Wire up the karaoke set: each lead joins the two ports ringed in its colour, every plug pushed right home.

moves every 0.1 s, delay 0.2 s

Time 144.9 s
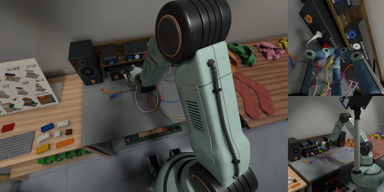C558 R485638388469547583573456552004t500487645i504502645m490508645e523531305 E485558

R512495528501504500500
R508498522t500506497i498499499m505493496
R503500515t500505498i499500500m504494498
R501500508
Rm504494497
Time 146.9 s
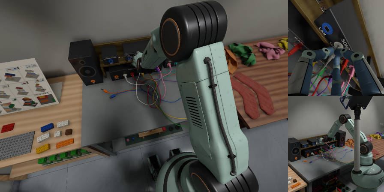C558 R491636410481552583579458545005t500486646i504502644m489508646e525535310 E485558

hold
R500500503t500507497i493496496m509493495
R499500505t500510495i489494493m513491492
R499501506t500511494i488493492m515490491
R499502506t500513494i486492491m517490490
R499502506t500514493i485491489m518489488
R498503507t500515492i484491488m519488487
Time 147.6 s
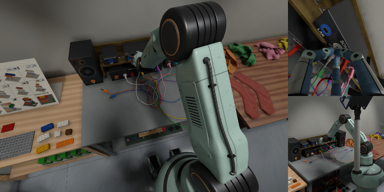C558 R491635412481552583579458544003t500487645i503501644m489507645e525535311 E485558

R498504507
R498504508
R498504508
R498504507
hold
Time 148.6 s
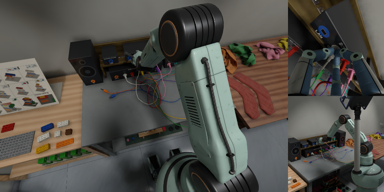C558 R490635414481552583579458544003t500487645i502501644m489507645e525536311 E485558

R501501498t500496499i504502499m497501499
R501501498
Rt500501500i507504501m499500500
R500500499t500500501i509505502m499500501
Ri508505503
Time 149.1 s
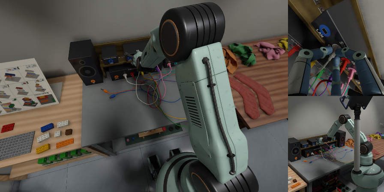C558 R490636413481552583579458544012t500482645i506503643m485509645e525536311 E485558

Rt500498501i506503502m499501501
R500499499
R502494494i502501501
R504489488500501500500
R509483482499503502500
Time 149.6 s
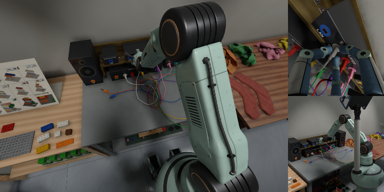C558 R491635412481552583579458545020t500481646i515509646m484509646e525536310 E485558

R513480479499505504500
R518481481498510507500
R520485484498514509500t500496500i504503500m496502500
R522488488498515510500
R525491490498515511500i503502500
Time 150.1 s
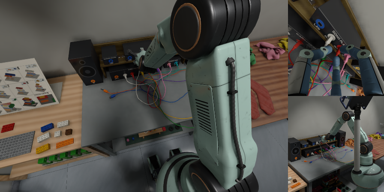C558 R498626402486552584587466536021t500481647i516509647m484510646e529526302 E485558

R527493492498515511500
R527494495498515511500
R528496496498515511500
R528497497499515511500
R529499499500515511500
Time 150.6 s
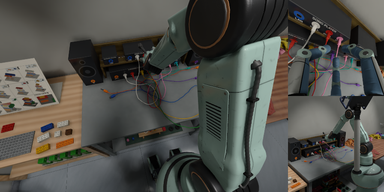C558 R512621398499554584599487510029t500477647i520511647m480512646e533520296 E485558

R529500500500515511500
R529502501500515511500
R529503502500515511500
R528504503500515511500
R528505504501515511500
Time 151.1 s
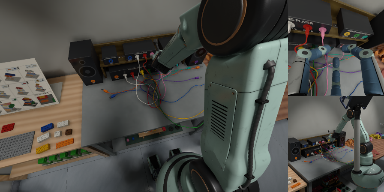C558 R528621397510556583598508482029t500477647i520511647m480512646e537518295 E485558

R528506504501515510500
R527507505501515510500
R527508506502515511500
R527509506502515511500
R526510507502516511500
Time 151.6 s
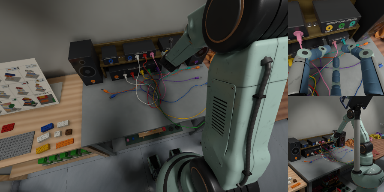C558 R544625400521558579585528457029t500477647i520511647m480512646e541520298 E485558

R525510508503515510500
R525511508503514510500
R526512508503515511500
R524512508503515510500
R524513509504515510500
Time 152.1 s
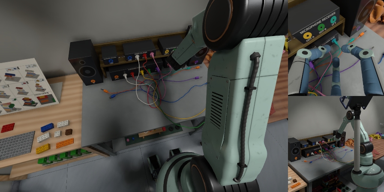C558 R559630404530560574562547437029t500477647i520511647m480512646e544524304 E485558

R523514510504515510500
R523515510504515510500
R522515509505515510500
R522515509505515510500
R522515510505515510500
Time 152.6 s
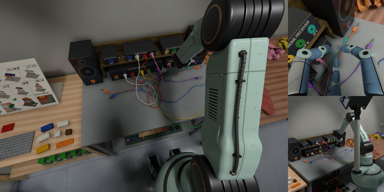C558 R572638409539561569531561428029t500477647i520511647m480512646e547531312 E485558

R522516510506515510500
R521517510506514509500
R521517509505514509500
R521518509506515509500
R521518509507515509500
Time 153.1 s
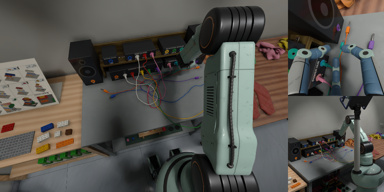C558 R585647415546563563498572430029t500477647i520511647m480512646e551540320 E485558

R521518509507515509500
R520518508507514509500
R518516506506513508500
R516514504505511506500
R513511503504509505500
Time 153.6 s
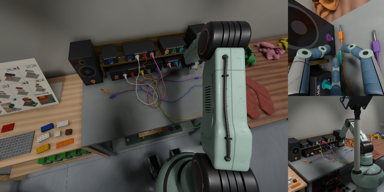C558 R596657419551564557467576444029t500477647i520511647m480512646e556551327 E485558

R511508502504507504500
R507505501502504502500
hold
hold
hold
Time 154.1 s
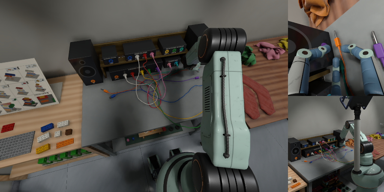C558 R602662421554565554454576454029t500477647i520511647m480512646e559557329 E485558

R504500505
R509501511
R513504515
R515507517
R512512515
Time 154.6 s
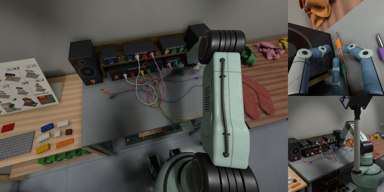C558 R605662424554565554454576454029t500477647i520511647m480512646e560559330 E485558

R508515510
R504515505
R502514502
R500511501
R500507501
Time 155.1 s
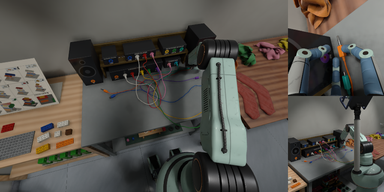C558 R610669429554565554454576454029t500477647i520511647m480512646e563568334 E485558

R500503500
Rm499501501
Rm499502501
Ri501502500
hold
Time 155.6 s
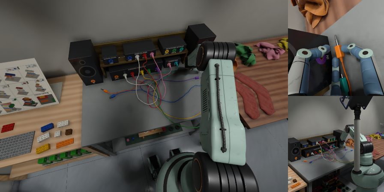C558 R610671430554564554454576454028t500477647i520510646m480510646e563571335 E485558

Rt500505500i496499501m504500501
R500503500i496499501m504499501
R500504500t500505500m504499500
R500505500t500505500i495498500m505498500
R500505500t500505500i494499500m505499500
Rt500505500i499502500m501502500
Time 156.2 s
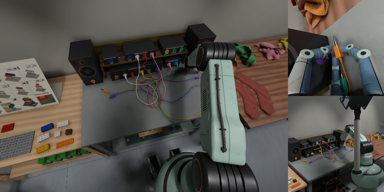C558 R610672430554564554454576454020t500482647i517508647m483508647e564571335 E485558

Rt500505500
Rt500505500
Rt500502499i494501499m505501499
Rt500504497i490498496m509498497
Rt500506496i487496495m512496495
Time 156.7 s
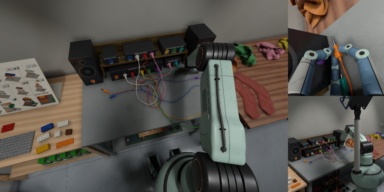C558 R610672430554564554455577454014t500488647i516506646m485506646e563572335 E485558

hold
hold
R497496497i489497495
R492488493
R485480487i488497495m510497496
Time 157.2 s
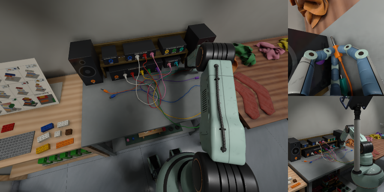C558 R610672430554564554455577454011t500489646i514505646m486505646e563572335 E485558

R478476482t500503499i491499497m506498498
R471475477t500503498i491499496m507497497
R466474474i489497495m508496496
R464475472t500504497i488496494m509496495
R463477472t500504498i487496494m510496495
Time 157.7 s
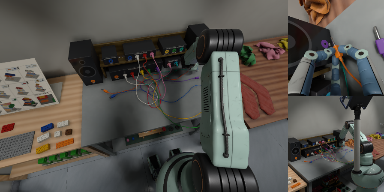C558 R598661420554564555454577454011t500490645i515505647m487506646e558558330 E485558

R462478472i487497494
R462480473m509496496
R461481473
R460481472500499500500
R460481472499494499500
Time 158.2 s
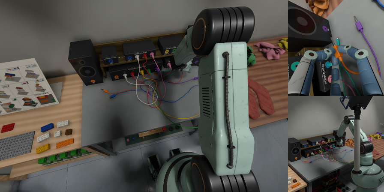C558 R577649405553564555454577455010t500490645i515505647m487505645e546540320 E485558

R461483474499489499500
R459485474499486499500
R459486474499485498500
R458487475499485498500
R457489477499484499500
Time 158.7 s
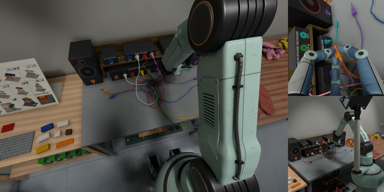C558 R554639390544564563465577447010t500490645i514505647m487505646e538527306 E485558

R456491478499484499500
R456492478499484499500i487497494
R454494479499484498500
R454497482499484498500
R453501484499484499500i486498494
